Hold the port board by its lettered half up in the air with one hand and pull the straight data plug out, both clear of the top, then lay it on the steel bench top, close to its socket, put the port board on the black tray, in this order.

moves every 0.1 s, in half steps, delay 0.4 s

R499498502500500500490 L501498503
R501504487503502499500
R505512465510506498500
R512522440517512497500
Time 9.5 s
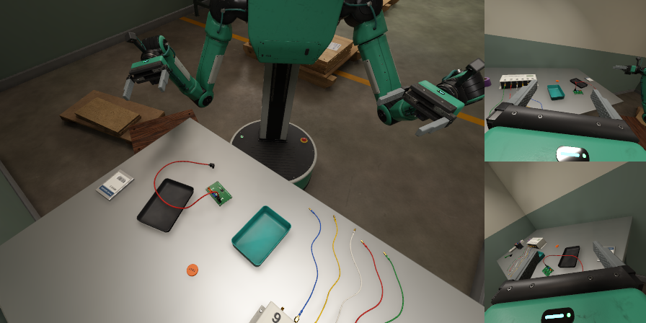C550 R426609408501514401404527503110e449680506 L592596367409508459459501591110e651660452

R519530421521516497500
R536532417526518496500
R556530427528518495500e529484408
R562522447527516495500e504480434
R555514470520514496500e421460481
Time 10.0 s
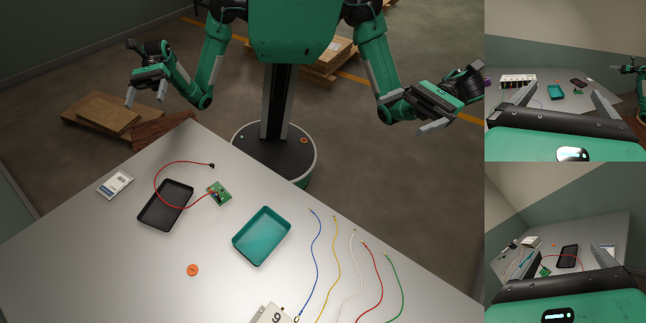C550 R428614396494525403405529513100e449678495 L592596367409508459459501591110e651660452

R545512488517512497500e354434512
R539516492517510497500e356418502
R553520494520512496500e384404471
R575524499527516495500e426410435
R581524500529518494500e480428409
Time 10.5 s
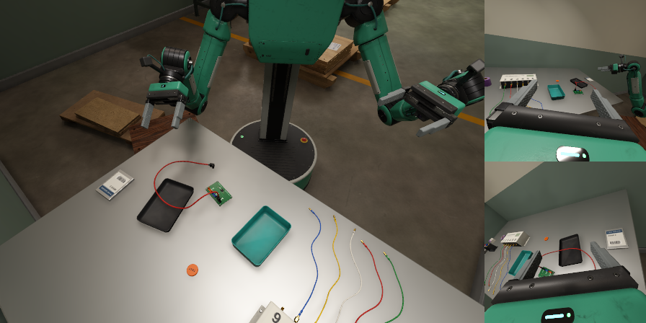C550 R443620382482545413410527533100e436669484 L592596367409508459459501591110e651660452

R580526493532520493500e523450398
R576526484532520493500e544462399
R573526476531518495500e542450403
R570524473529518494500e511412408
R565524473529518494500e494380412
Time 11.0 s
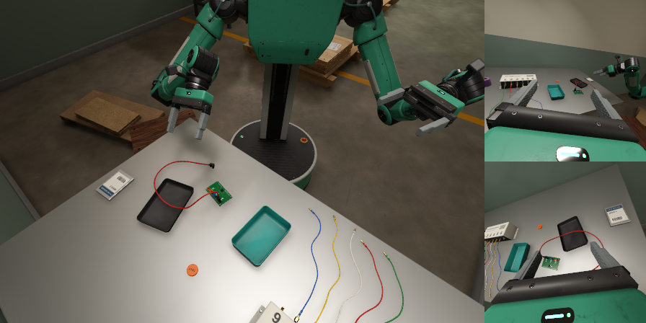C550 R462626380472565429418522552100e422649467 L592596367409508459459501591110e651660452

R560526470529520494500e506384419
R561528464530520492500e536414426
R551544462526516492500e539438443
R527568466516510494500e518458471
R500574476509504495500e495468491
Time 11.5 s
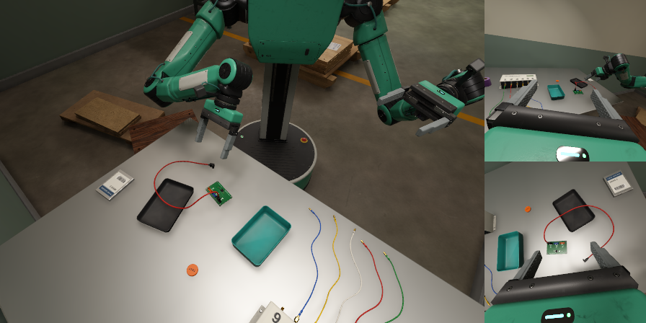C550 R480634372465582456430508571100e427626443 L592596367409508459459501591110e651660452

R487560485e487478500
R485538493499500497500e488486503
R494516499e493488501
R500502500e499488497 L499498502
hold
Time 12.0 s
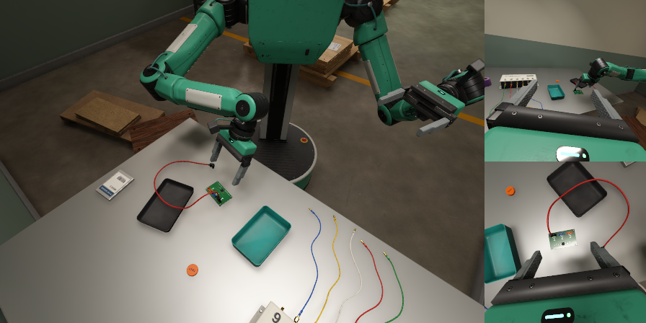C550 R486650364464589472436499577100e431614435 L592596367409508459459501591110e651660452

hold
hold
hold
hold
R498496504
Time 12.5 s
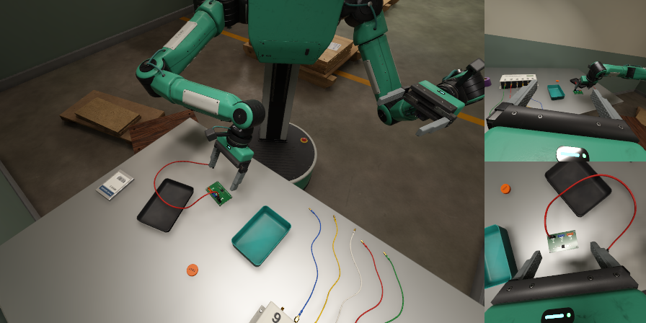C550 R486652363465589471436500577100e430611435 L592596367409508459459501591110e651660452

R497496505
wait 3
R496512489
R493528477502498501500
R489542477
R488548483
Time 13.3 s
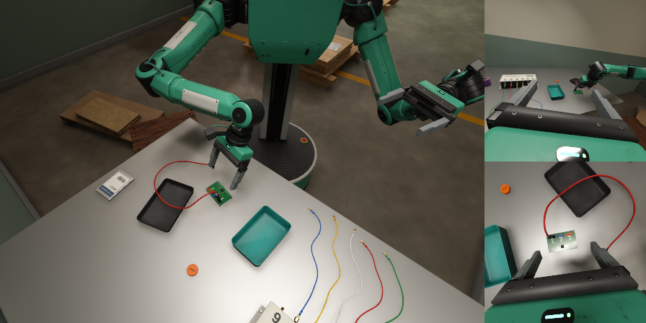C550 R485652363465589471436500577100e429611435 L592596367409508459459501591110e651660452

R490544489
R492532494
R495520497
R497506501
hold
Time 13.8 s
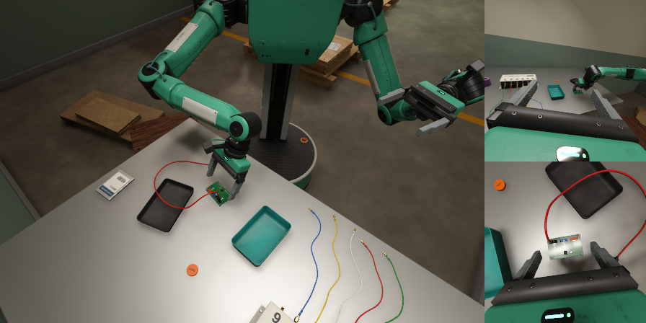C550 R483662358465589472436499577100e431615435 L592596367409508459459501591110e651660452

hold
hold
R499500502
R499502502498500499500
R499504502
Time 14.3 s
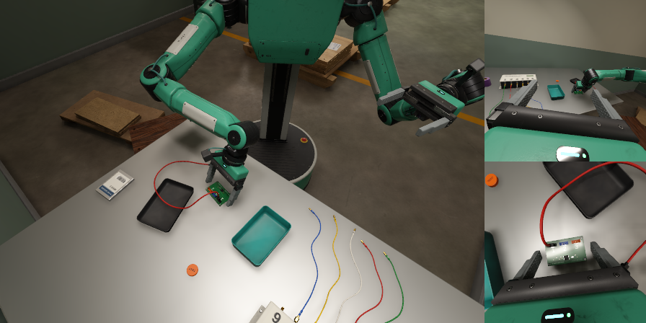C550 R482665358465589471436499577100e431616436 L592596367409508459459501591110e651660452

R499506502
R501506503
R499498502
hold
hold
hold
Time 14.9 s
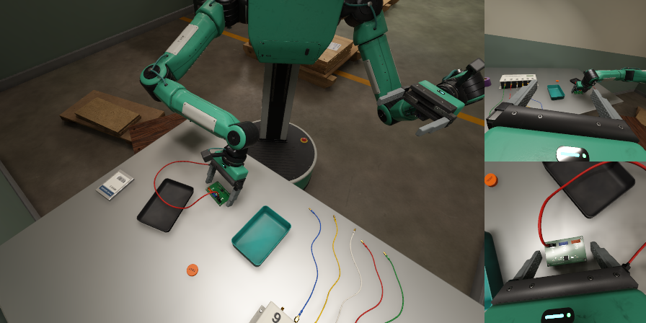C550 R482666358465589470436501577100e431617436 L592596367409508459459501591110e651660452

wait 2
R501498503500500500460 L485502504499504497460
R501498503500500500460 L467504505498506495460
R499498502500500500460 L451508506496510489460
R499498502500500500460 L439510507495512487460
R499498502500500500490 L432512508495514487474
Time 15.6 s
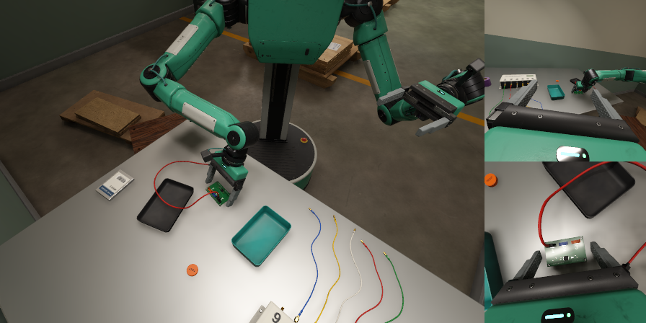C550 R482666358465589471436500577096e431617436 L591597367409508460460502592106e651659451

R499494502500500500490 L427512510495514487500e471492471
R499472502500500500490 L427512510495514487500e469490468
R499448502498498499500 L428512509493516486500e470488469
R493442506497486501500 L430512509493516486500e471486467
R487448509498474504500 L429512511494514484500e469484468
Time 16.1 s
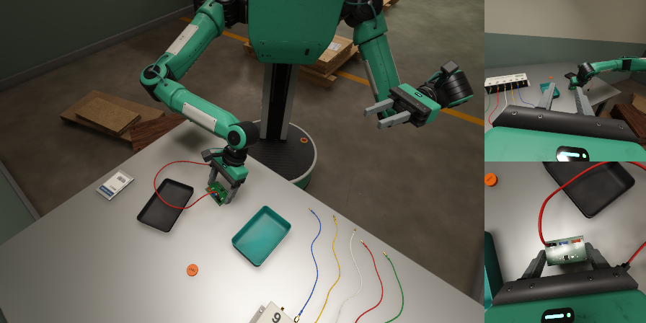C550 R482666358465589471436500577079e431617436 L575600369406517470471509595040e647657445

R482466511497468505500 L427514510496514485500
R482482511496466505500 L428512509495514487500
R481490513496464505500 L428514509495516487500
R481490513496462505500 L430514509494516484500
R481490513495462506500 L430514509494514484500
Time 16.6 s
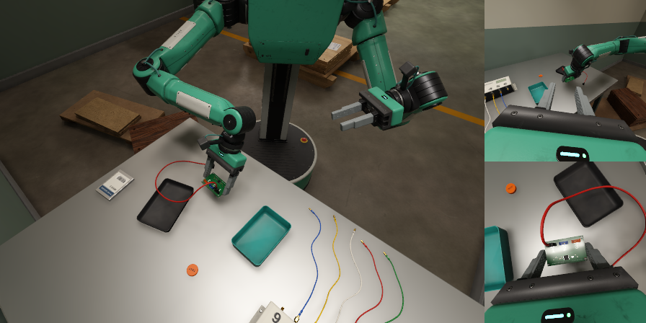C550 R480653359469588464424500565079e424610438 L555604371406528482487517598040e638653437

R483490514496464505500 L430514508493514486500e454480470
R483490512496464505500 L430514509493516486500e450480470
R483490512496464505500 L432514508495514487500
R483490514496464505500 L433512507495514487500
R484490515496462505500 L432512508494514484500
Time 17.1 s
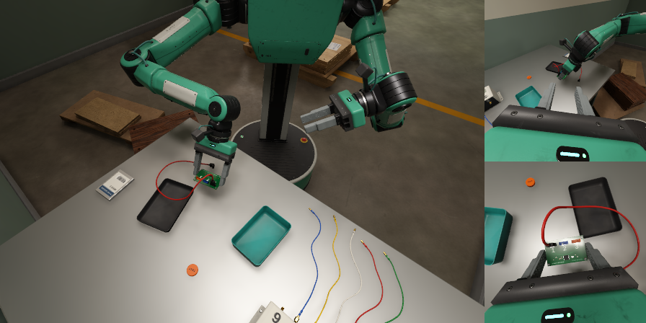C550 R475651362479584451407497535079e413608448 L535608372409540494504523597040e628648429

R484490515496464505500 L432512508494514484500
R484488515496464505500 L433514507495514487500
R484488515496464505500 L433514507495516487500e441472480
R484490515496464505500 L432514508493514486500
R484490515496464505500 L432512508493514486500
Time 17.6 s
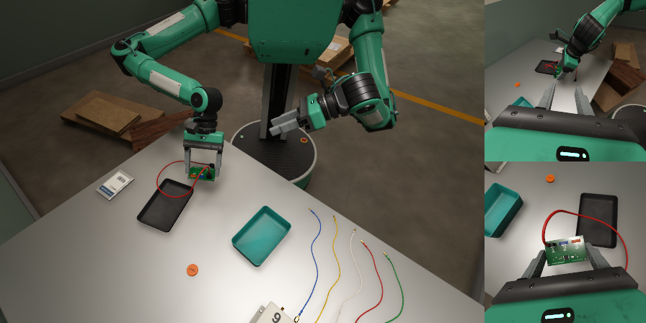C550 R470649365493582443400493502079e403605459 L516612374415553504521526594040e616640421

R485488517496462505500e475482539 L435512507493514486500
R485488517494462504500e478480538 L435512507495514487500
R486490516496464505500 L435512507495514487500
R486490516496464505500 L436512506493514486500
R485490517496464505500 L436514506493514486500
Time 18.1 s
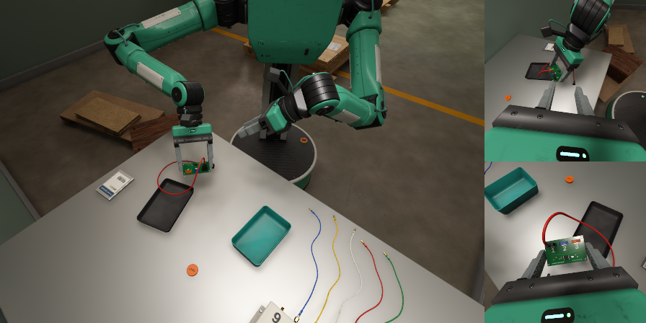C550 R465647369510579440406488468079e395601470 L497617376424564513538527589040e601631416

R483490518495464506500 L437520508494512489500
R485490517495464506500 L442528511495510491500
R485488517496462505500 L453534511e450496512
R486488516496464505500 L464534512499502497500
R490490513497472503500 L475530511
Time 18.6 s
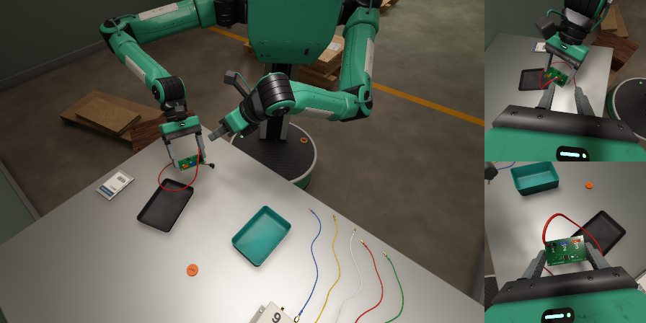C550 R460645373526578443423481439079e391597480 L479621377435573520552525581040e584620414

R495494511497480503500 L483520508
R498496508 L493510506
L498502504
hold
hold
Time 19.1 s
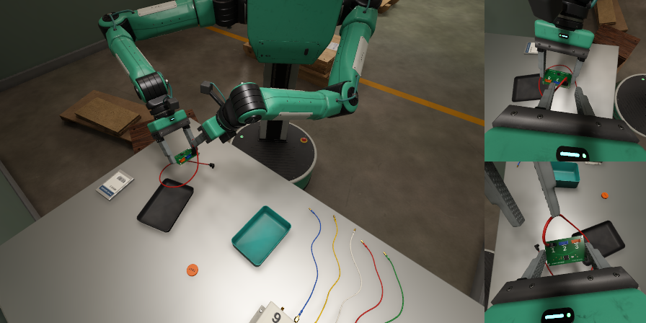C550 R457643377539577449444476421079e389596486 L469630380438575521556524580040e576621417

hold
hold
L503496503
R504498502 L505496504
L505496504
R504498502
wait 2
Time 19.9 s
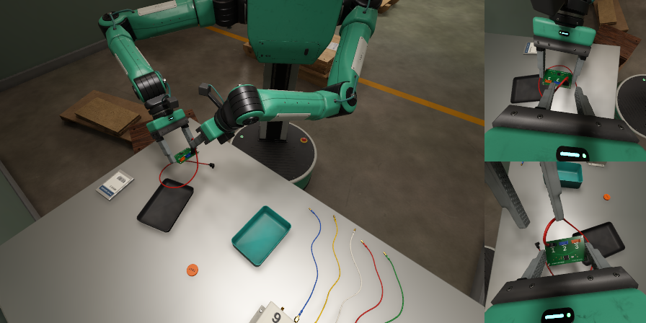C550 R457643377539577449444476420079e388596486 L469630380437575521555524580040e576621417

L492508507
L483518514497498501500
L480524515
L482524511
L482522510498500499500
L488516508
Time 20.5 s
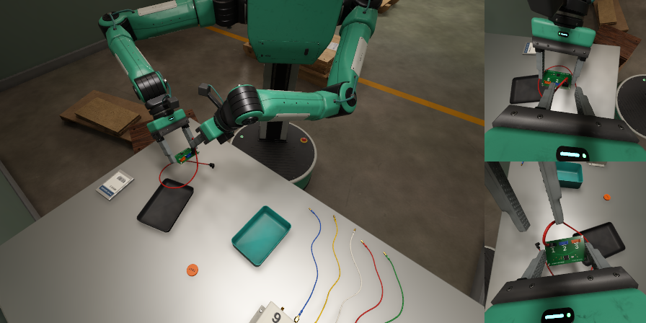C550 R457643377539577449445476420079e388596486 L466633381437575520555525580040e575622418

L493508506
hold
hold
hold
L499500502500500500460
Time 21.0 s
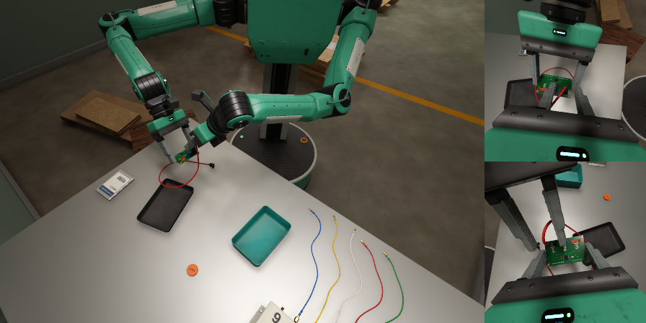C550 R457643377539577449444476420079e388596486 L462638383438576519555525580040e572624419

L497502503
L499502502
L502500501
hold
R504496502500498500500
hold
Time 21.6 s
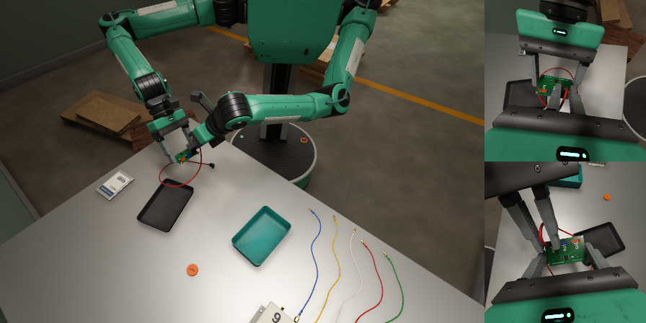C550 R457643377539577449444476420079e389596486 L461639383438576519555525580013e572624420

hold
R503496503500500500500 L501498503
L500496504498500499500
L500492504497498497500
L499488506495498496500
L499486506495498496500
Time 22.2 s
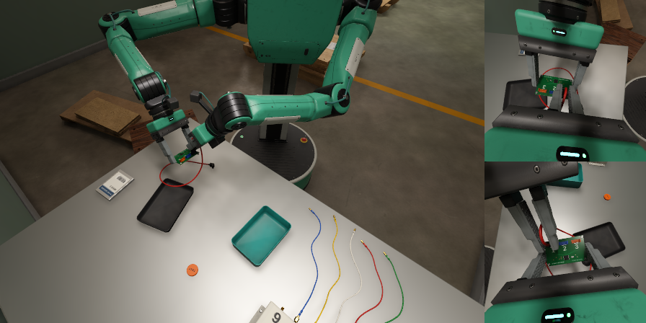C550 R457643377539577450445476420079e389596486 L461639383438576519555525580013e572624420

L499484506
L498482508
L500480509
L499478511
L499478511
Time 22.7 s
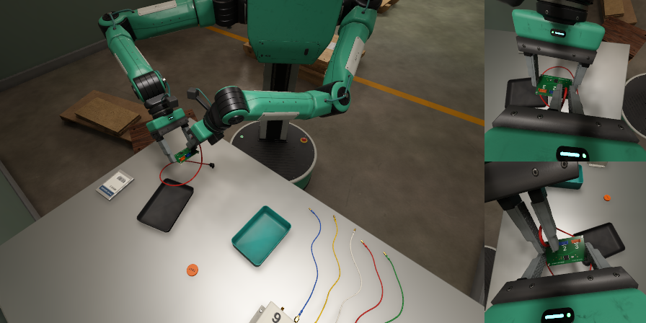C550 R457642377540576450445476420079e388596486 L461638384441579516555525580013e571622419

L498478510
hold
L504496502
hold
hold
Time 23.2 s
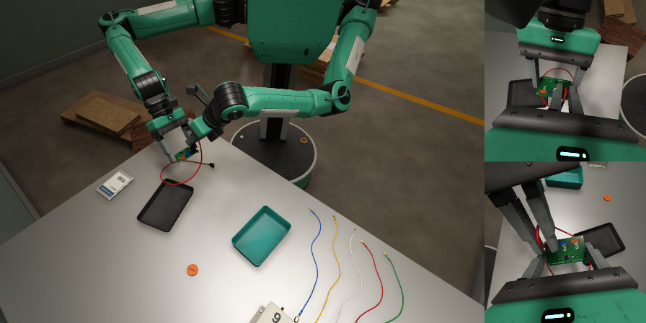C550 R457643377540577450445476420079e389596486 L461634385440579516555526580013e571621419

L519488493
L536484484
R504498502 L552502473503502499500e523506493
L556528469504504500500e523518497
L556548464507504499500
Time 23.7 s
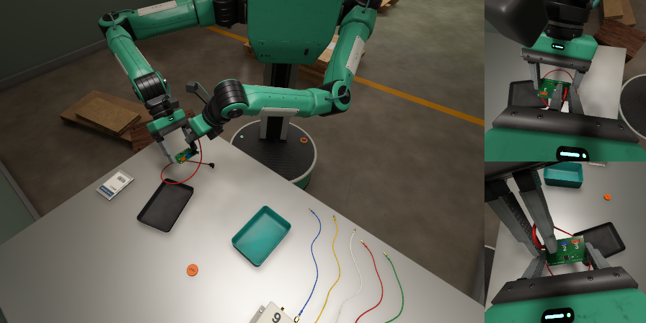C550 R457643377539577450445476420079e389596486 L462633385440579516555525580013e572620418

L552556462507504499500
L552560462507504499500
L547560469504504500500
L536562479503502499500
L520564489
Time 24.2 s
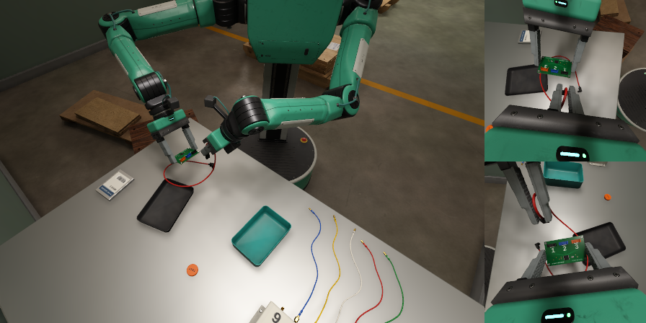C550 R457643377539577450445476420079e389596486 L476642375441578521557521579013e580624417

L508554497
L504542500
L504520502
hold
hold
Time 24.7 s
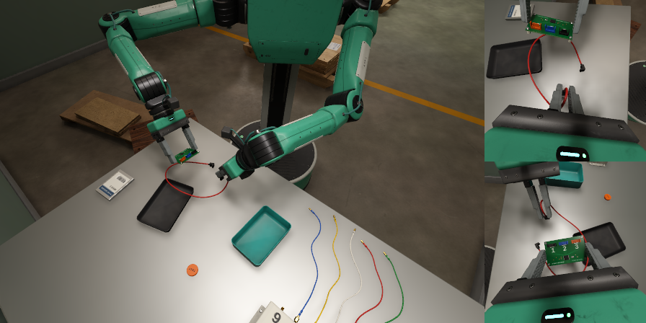C550 R457643377539577450445476420079e389596486 L483659370442578525559519579013e583630418

hold
hold
L502500501
L502504501
L501506503
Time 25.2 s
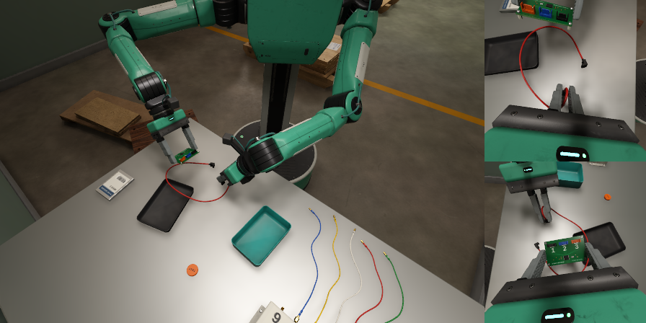C550 R457643377539577450445476420079e389596486 L483662370442578525559519579013e583631419

L503506503
L503506503
L504498502
hold
hold
L501498503
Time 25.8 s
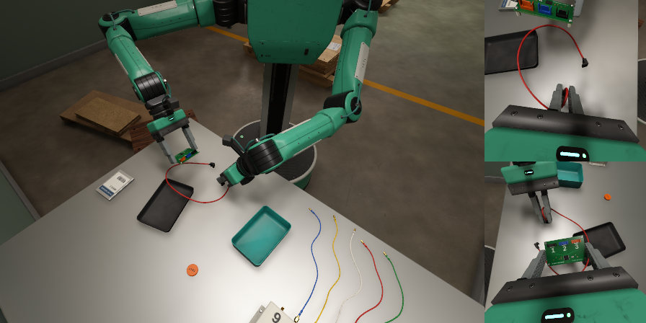C550 R457643377539577450445476420079e389596486 L483663370442577524559519579013e583631419

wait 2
L501498503500500500540
L501496503502500501540
L504496502502500501540
L504496502500500500540
L501496503497500501540
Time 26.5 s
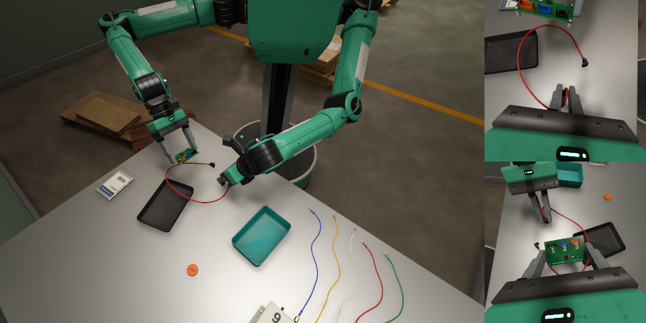C550 R457643377539577450445476420079e389596486 L483663370442578525559519579013e583631419

L501496503499500502522
L504498502500500500500
hold
L506492501
L517474497
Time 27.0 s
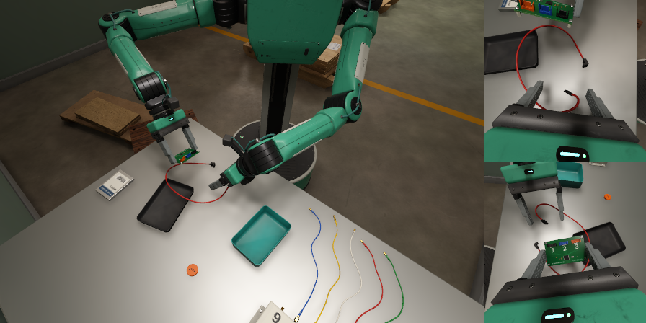C550 R457643377539577450445476420079e389596486 L483663370442577525559519579100e583631419

R502498501500504500500 L526454492
R500496496501512498500 L534438487
R498496490502520496500 L539432487
R494496484502530496500 L542428486
R493496481502536496500 L544432491503500499500
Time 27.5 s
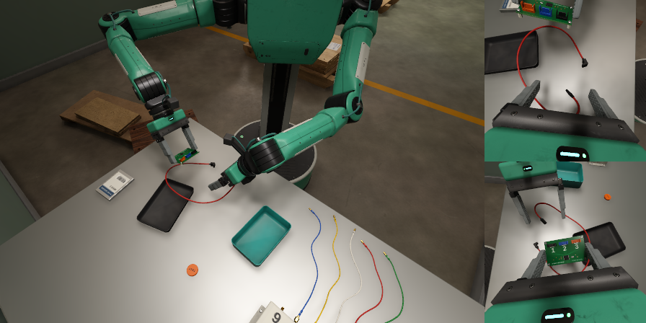C550 R457643377539577449444476420079e389596486 L485659369442578525559519579100e586629417

R493496481502538496500 L555432499506496496500
R493496481502536496500 L562440513511494494500e535492492
R493496481501538494500 L571450528518490490500
R492496483501538494500 L567464537520490489500
R492496483502536496500 L553474533518492490500
